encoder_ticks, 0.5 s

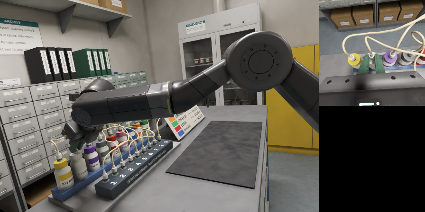R joints -21 57 35 -19 48 28, 884 186 148, 69 0 -72, 0 -100 0, 14. Torso joints 339. Base. Camera 331 519 356, 53 -82 -19, -85 -52 -13
1814,2694,2442,1833,2597,2367,14,339,0,0,2048

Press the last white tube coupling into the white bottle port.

1814,2699,2425,1845,2625,2355,0,339,0,0,2048
